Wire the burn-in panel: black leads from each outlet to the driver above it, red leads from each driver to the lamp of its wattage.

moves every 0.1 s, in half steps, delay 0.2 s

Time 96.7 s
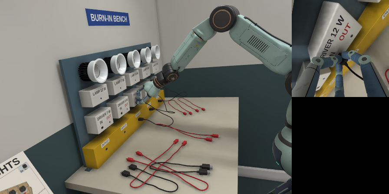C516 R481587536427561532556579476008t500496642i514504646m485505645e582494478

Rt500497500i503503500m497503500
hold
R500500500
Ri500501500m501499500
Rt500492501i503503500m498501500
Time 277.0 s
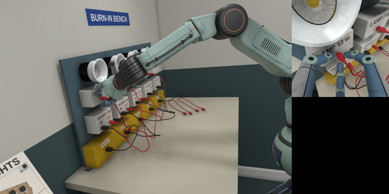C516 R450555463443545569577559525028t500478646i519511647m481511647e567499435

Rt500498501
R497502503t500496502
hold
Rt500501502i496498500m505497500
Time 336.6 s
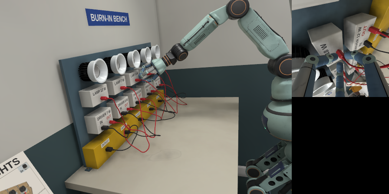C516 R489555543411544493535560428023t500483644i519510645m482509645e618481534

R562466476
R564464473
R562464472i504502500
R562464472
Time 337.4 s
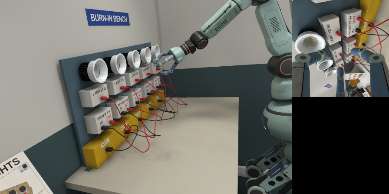C516 R516541534410544494535561428060t500462647i533519647m467519647e645468528

R553470477
R530484486
hold
hold
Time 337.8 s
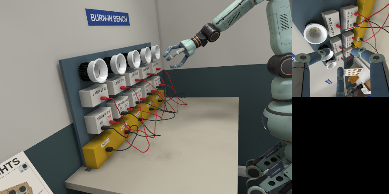C516 R529534529410544493535561429060t500462647i533519647m467519647e661465526

hold
hold
hold
R500500500
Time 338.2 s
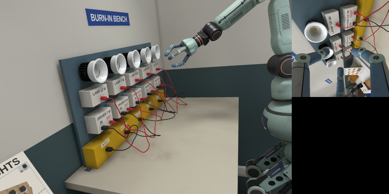C516 R530533528410544493535561429060t500462647i533519647m467519647e662465525

hold
hold
hold
hold
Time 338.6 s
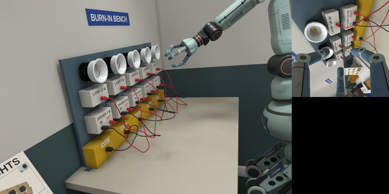C516 R530533528410544493535561429060t500462647i533519647m467519647e662465525

hold
hold
hold
hold
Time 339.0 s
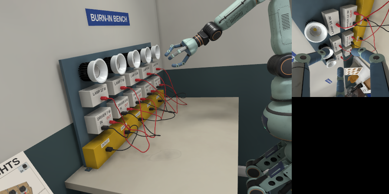C516 R530533528410544493535561429060t500462647i533519647m467519647e662465525

done
